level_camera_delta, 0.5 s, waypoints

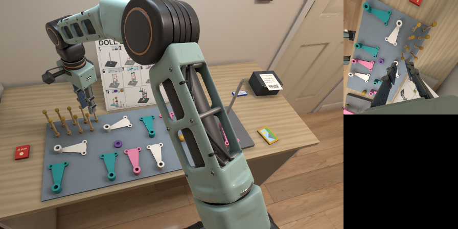R -235 606 515, 1 100 -1, -82 1 57, 30. Base. Camera 770, 8 77 63, 99 -10 0

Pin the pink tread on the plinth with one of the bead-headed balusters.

R488514500500499501500 B500500500
